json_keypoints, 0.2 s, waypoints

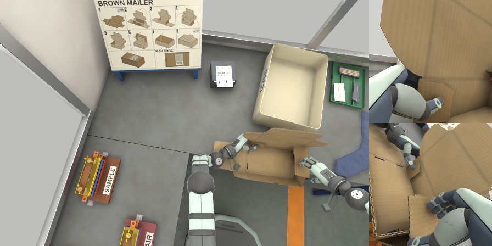R 497 -159 918, 15 9 -98, 78 61 17, 55, tips 12 6 105, 18 74 105, 3 74 105, -11 74 102. L 595 28 864, 12 -93 -34, -91 4 -42, 3, tips 14 -33 102, 19 -50 105, 4 -46 103, -11 -43 101. Base. Camera 304 302 1827, 32 6 -94, 17 -98 0
{"right": {"points": [479.2, -169.9, 1036.2, 467.9, -182.3, 911.6, 526.3, -136.5, 924.5], "thumb": [12.3, 5.7, 104.7], "index": [17.6, 73.6, 105.2], "middle": [3.2, 73.7, 105.0], "ring": [-10.6, 73.6, 102.0]}, "left": {"points": [580.0, 139.9, 905.0, 584.2, 28.4, 859.3, 605.2, 27.6, 869.1], "thumb": [14.5, -32.6, 102.3], "index": [18.7, -50.4, 104.8], "middle": [4.3, -46.4, 103.0], "ring": [-10.6, -43.0, 100.7]}, "base": [0.0, 0.0, 0.000]}

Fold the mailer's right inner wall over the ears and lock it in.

{"right": {"points": [473.5, -168.7, 1031.5, 460.9, -177.9, 905.8, 529.9, -138.9, 922.1], "thumb": [12.3, 2.0, 104.7], "index": [17.6, 77.3, 105.2], "middle": [3.2, 77.4, 105.0], "ring": [-10.6, 77.4, 102.0]}, "left": {"points": [579.6, 139.5, 901.9, 585.0, 28.3, 856.1, 603.1, 27.5, 864.6], "thumb": [7.5, -39.9, 99.3], "index": [17.0, -37.6, 99.6], "middle": [4.3, -45.6, 102.5], "ring": [-10.6, -43.1, 100.7]}}
